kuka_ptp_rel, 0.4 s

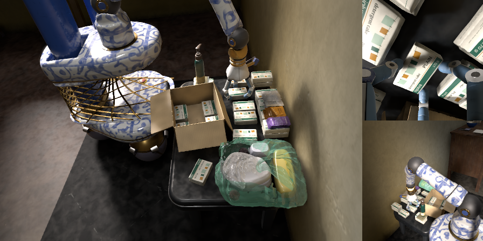R joints 2 63 -22 91 37 33 44, 535 -154 27, 0 -1 -100, 2 -100 1, 63, tips 0 -44 146, 31 21 145, -31 21 145. Torso joints 184. Base. Camera 414 -1022 777, -11 70 -71, 99 2 -13

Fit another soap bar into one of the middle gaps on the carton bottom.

PTP_REL {A1 -0.26, A2 -0.91, A3 -0.34, A4 0.50, A5 -0.24, A6 0.46, A7 0.13}
GRIP(48.3)
SET_thumb({thumb_x 0.0, thumb_y -1.0, thumb_z 0.0})
SET_index({index_x 0.7, index_y -1.4, index_z 0.4})
SET_middle({middle_x -1.3, middle_y -2.1, middle_z 0.8})
